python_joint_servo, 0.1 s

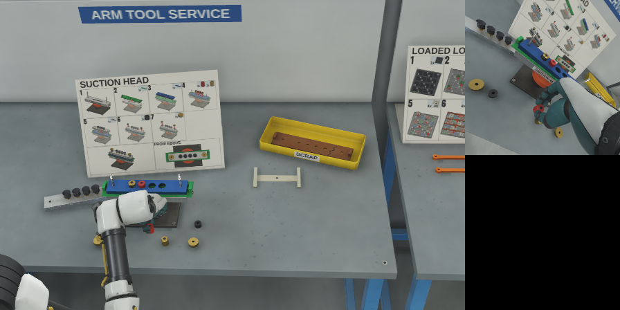R joints 4 31 114 26 -77 13, 456 -354 73, 0 0 -100, 100 -1 0, 12, tips 15 32 124, 24 57 126, 7 60 125, -10 40 59, -21 40 54. Torso joints 404. Base. Camera -596 -686 1379, 71 6 -70, 4 -100 -5
arm.servo_j([0.062, 0.548, 1.985, 0.452, -1.347, 0.229])
arm.gripper.move(0.012)
arm.move_thumb(0.015, 0.032, 0.124)
arm.move_index(0.024, 0.057, 0.126)
arm.move_middle(0.007, 0.060, 0.125)
arm.move_ring(-0.010, 0.040, 0.059)
arm.move_little(-0.021, 0.040, 0.054)
torso.move(0.404)
base.move(0.000, 0.000, 0.000)

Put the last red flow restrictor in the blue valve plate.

arm.servo_j([0.215, 0.523, 1.957, 0.465, -1.478, 0.201])
arm.gripper.move(0.000)
arm.move_thumb(0.017, 0.044, 0.121)
arm.move_index(0.022, 0.051, 0.123)
arm.move_middle(0.006, 0.054, 0.123)
arm.move_ring(-0.010, 0.041, 0.057)
arm.move_little(-0.021, 0.040, 0.053)
